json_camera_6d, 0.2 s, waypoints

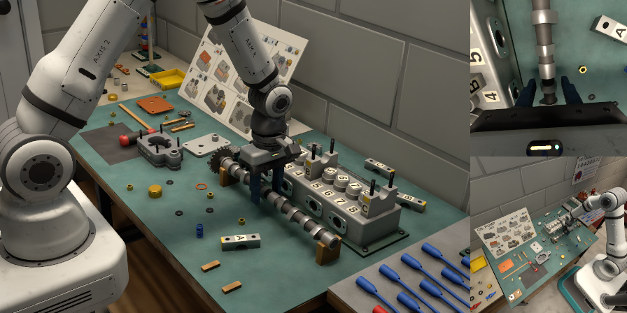R 66 80 1233, -1 88 48, -82 26 -51, 46. Base. Camera 709, 1 -88 -48
{"arm": {"position": [0.066, 0.080, 1.233], "rotation": [0.571, 0.398, -0.718, -0.821, 0.264, -0.506], "gripper": 0.046}, "base": [0.000, 0.000, 0.000]}

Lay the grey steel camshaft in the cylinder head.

{"arm": {"position": [0.066, 0.080, 1.233], "rotation": [0.571, 0.398, -0.718, -0.821, 0.264, -0.506], "gripper": 0.018}, "base": [0.000, 0.000, 0.000]}
